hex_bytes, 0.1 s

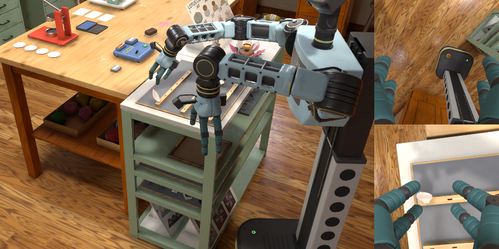R -93 936 1621, -35 92 17, 52 4 85, 40, tips 19 -28 131, 19 28 131, -19 28 131, -19 -28 131. L 70 729 958, 0 100 0, -23 0 97, 112, tips 19 66 131, 19 -66 131, -19 -66 131, -19 66 131. Base. Camera 1918, 2 59 81, 100 -3 0

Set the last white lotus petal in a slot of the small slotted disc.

8017BD8437FA8067C4A46800800800800800800800800800800800800800800800800800800000800800800800800800800800800800800800800800800
